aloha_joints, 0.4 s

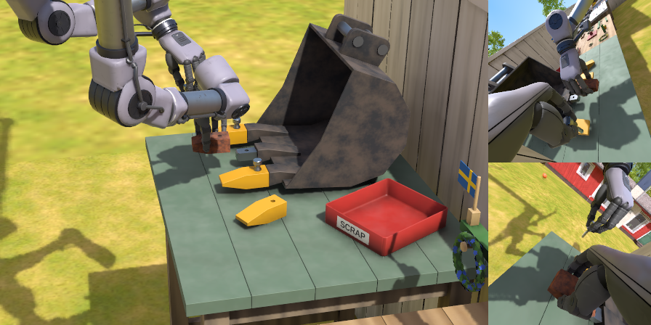R joints 0 -6 76 -152 55 115, 421 -29 81, 1 0 -100, 62 79 0, 34, tips 15 22 124, 23 71 125, 5 71 125, -13 71 122, -33 70 110. L joints 20 -5 76 38 -91 -88, 498 104 151, 7 -10 -99, 2 99 -10, 6, tips 15 -37 124, 21 -57 125, 5 -57 126, -11 -51 122, -29 -53 110. Torso joints 645. Base. Camera -768 -1221 879, 66 60 -45, 67 -74 0
[0.347, -0.095, 1.326, 0.656, -1.585, -1.543, 0.06, 0.015, -0.037, 0.124, 0.021, -0.057, 0.125, 0.005, -0.057, 0.126, -0.011, -0.051, 0.122, -0.029, -0.053, 0.110, -0.006, -0.112, 1.334, -2.661, 0.968, 2.005, 0.36, 0.015, 0.022, 0.124, 0.023, 0.071, 0.125, 0.005, 0.071, 0.125, -0.013, 0.071, 0.122, -0.033, 0.070, 0.110, 0.645, 0.000, 0.000, 0.000]

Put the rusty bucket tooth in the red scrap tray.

[0.347, -0.095, 1.326, 0.655, -1.583, -1.544, 0.00, 0.017, -0.054, 0.118, 0.020, -0.046, 0.121, 0.005, -0.048, 0.121, -0.011, -0.051, 0.122, -0.030, -0.053, 0.110, -0.126, 0.018, 1.604, -2.682, 0.977, 2.352, 0.20, 0.022, 0.076, 0.094, 0.020, 0.041, 0.113, 0.005, 0.052, 0.118, -0.012, 0.062, 0.119, -0.033, 0.066, 0.109, 0.645, 0.000, 0.000, 0.000]
